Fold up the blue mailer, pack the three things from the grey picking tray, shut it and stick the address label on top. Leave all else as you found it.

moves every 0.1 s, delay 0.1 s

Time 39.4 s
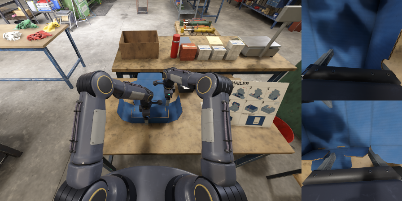C550 R530669392500600502500498600098e557573325 L494686366500600500501500400109e454573325 E500550

R500494474
R500497473
R500500473
R500503475
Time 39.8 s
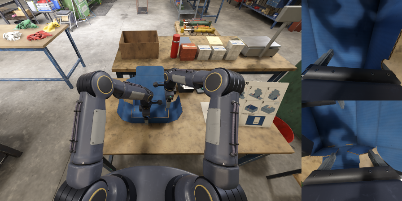C550 R530665383500600503500497600098e559566320 L494686366500600500501500400109e454573326 E500550

R500505477
R500506480
R500507483
R500510486
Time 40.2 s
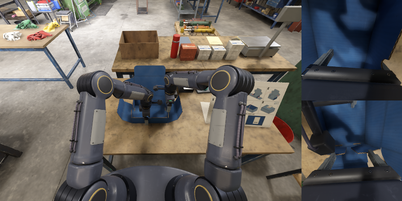C550 R530665375500600502500498600097e560562317 L494686366500600500501500400109e454573326 E500550

R500512489497500499482
R500512491
R500511494497500500500
hold
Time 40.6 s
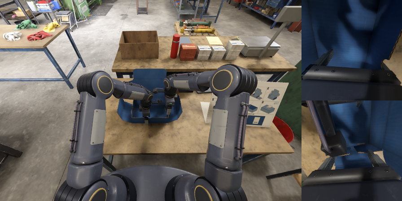C550 R529667373500600503500497600096e560561317 L494686366500600500501500400109e454573326 E500550

hold
hold
hold
hold
L499497496
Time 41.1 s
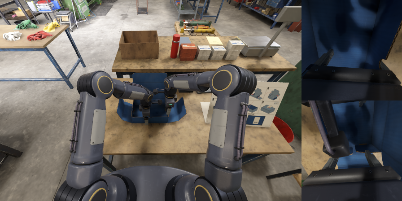C550 R529667372500600500500500600079e560562317 L494686366500600500501500400108e454573326 E500550

R501507500500500500503 L499482496
L498460497
R501507498 L497443499498499499497
L493442500499494499500
